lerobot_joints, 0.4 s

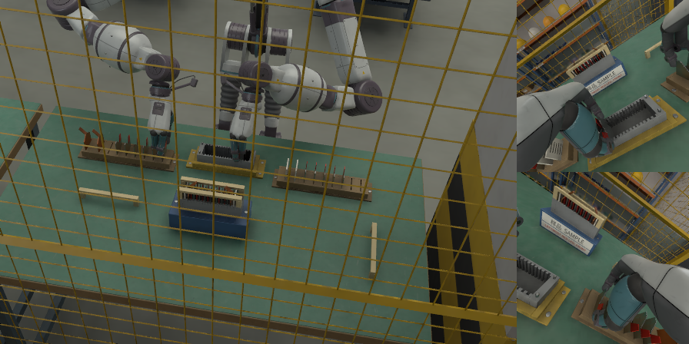R joints 72 59 -72 124 33 -73 69, 625 -206 70, 0 1 -100, 100 -2 0, 28, tips 22 24 153, 22 91 154, 9 54 85. L joints 50 28 -48 124 14 -98 55, 600 32 75, 1 -2 -100, -100 1 -1, 30, tips 22 -23 154, 22 -89 155, 9 -56 79. Torso joints 510. Base. Camera 2002 209 1420, -70 -5 -71, -14 99 6
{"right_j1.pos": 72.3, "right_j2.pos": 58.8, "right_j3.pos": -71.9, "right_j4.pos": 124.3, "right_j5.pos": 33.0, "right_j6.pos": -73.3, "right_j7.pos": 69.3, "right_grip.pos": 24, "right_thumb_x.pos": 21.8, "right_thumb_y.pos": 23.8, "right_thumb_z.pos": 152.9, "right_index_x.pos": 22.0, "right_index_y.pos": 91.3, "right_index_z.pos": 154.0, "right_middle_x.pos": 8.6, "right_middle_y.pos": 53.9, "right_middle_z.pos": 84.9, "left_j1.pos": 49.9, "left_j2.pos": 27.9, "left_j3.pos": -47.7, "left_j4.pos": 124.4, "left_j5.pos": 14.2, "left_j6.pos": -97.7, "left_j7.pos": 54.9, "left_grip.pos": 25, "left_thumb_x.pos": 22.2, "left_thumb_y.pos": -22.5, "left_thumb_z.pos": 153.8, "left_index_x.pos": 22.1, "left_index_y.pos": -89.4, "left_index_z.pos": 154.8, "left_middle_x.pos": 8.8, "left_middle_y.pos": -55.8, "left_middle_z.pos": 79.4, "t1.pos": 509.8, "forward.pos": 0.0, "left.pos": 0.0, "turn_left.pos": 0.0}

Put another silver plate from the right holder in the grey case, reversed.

{"right_j1.pos": 72.4, "right_j2.pos": 58.9, "right_j3.pos": -71.9, "right_j4.pos": 124.2, "right_j5.pos": 33.1, "right_j6.pos": -73.2, "right_j7.pos": 69.2, "right_grip.pos": 12, "right_thumb_x.pos": 22.4, "right_thumb_y.pos": 29.0, "right_thumb_z.pos": 152.2, "right_index_x.pos": 22.8, "right_index_y.pos": 86.1, "right_index_z.pos": 153.3, "right_middle_x.pos": 8.6, "right_middle_y.pos": 55.0, "right_middle_z.pos": 80.7, "left_j1.pos": 49.9, "left_j2.pos": 27.9, "left_j3.pos": -47.7, "left_j4.pos": 124.4, "left_j5.pos": 14.1, "left_j6.pos": -97.6, "left_j7.pos": 54.9, "left_grip.pos": 23, "left_thumb_x.pos": 22.2, "left_thumb_y.pos": -21.5, "left_thumb_z.pos": 153.8, "left_index_x.pos": 22.1, "left_index_y.pos": -88.4, "left_index_z.pos": 154.8, "left_middle_x.pos": 8.8, "left_middle_y.pos": -55.9, "left_middle_z.pos": 79.4, "t1.pos": 509.7, "forward.pos": 0.0, "left.pos": -0.1, "turn_left.pos": 0.0}
